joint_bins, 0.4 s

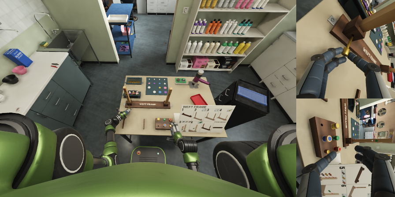R joints -3 -48 131 7 -64 -10, 313 -176 176, 84 20 -51, 51 4 86, 45, tips 0 -32 146, 12 30 146, -12 30 146. L joints 23 -10 74 96 -65 38, 499 211 44, 70 -27 -66, 30 -73 62, 4, tips 0 12 145, 12 -14 147, -12 -4 143. Torso joints 825. Base. Camera 98 3 956, 51 2 -86, 4 -100 0

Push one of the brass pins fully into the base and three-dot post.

128 128 128 128 128 128 91 128 128 128 128 128 128 128 128 128 123 138 118 130 133 128 0 128 129 129 128 128 128 128 128 128 128 128 128 128
